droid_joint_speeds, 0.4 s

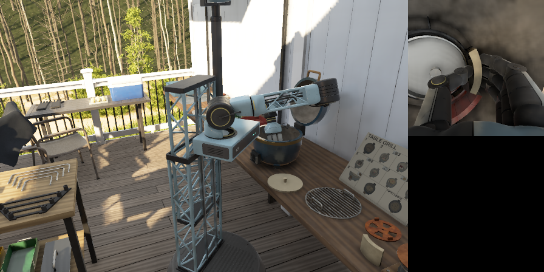R joints -28 80 69 125 -86 94 -141, 219 417 104, 33 -33 -88, 29 -86 43, 13, tips 0 -18 175, 30 15 177, 0 18 178, -30 15 178. Torso joints 615. Base. Camera 691 -1177 894, -49 78 -38, 86 51 -5

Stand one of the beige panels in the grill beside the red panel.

[0.00, 0.00, 0.00, 0.00, 0.00, 0.00, 0.00, 0.85, 0.000, -0.014, 0.001, 0.000, 0.011, 0.002, 0.000, 0.012, 0.001, 0.000, 0.011, 0.000, 0.000, 0.000, 0.000, 0.000]
